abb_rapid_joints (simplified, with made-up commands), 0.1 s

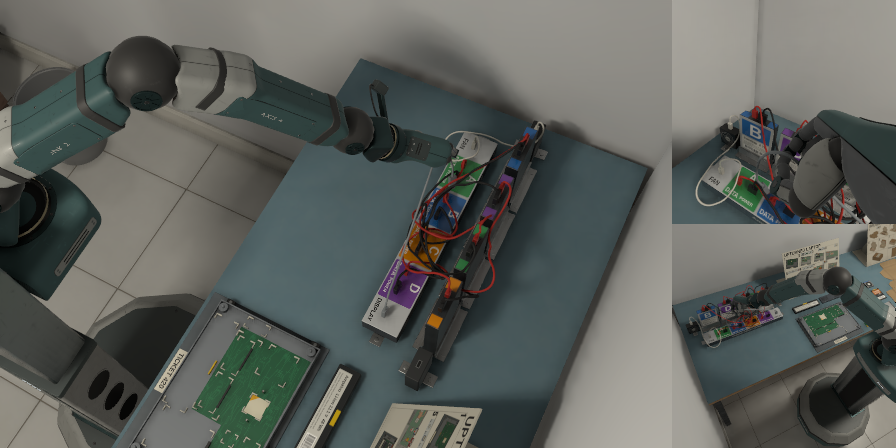R joints 52 55 82 -3 44, 531 -555 213, 50 4 -86, 7 -100 0, 0, tips 17 39 106, 20 48 107, 7 45 62. Torso joints 770. Base. Camera -184 -812 1431, 37 26 -89, 45 -89 -7
MoveAbsJ [52.4,54.5,82.3,-2.9,44.2], v10, fine, tool0;
g_MoveTo 0.0;
Set_thumb [17.0,39.1,105.9];
Set_index [19.8,48.3,107.0];
Set_middle [6.7,44.9,62.4];
Set_torso [769.5];
Set_base [0.0,0.0,0.0];

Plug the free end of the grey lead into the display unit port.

MoveAbsJ [52.1,55.1,80.8,-2.0,44.0], v60, fine, tool0;
Set_thumb [18.6,46.8,101.8];
Set_index [21.3,40.3,101.6];
Set_base [0.1,0.0,0.0];
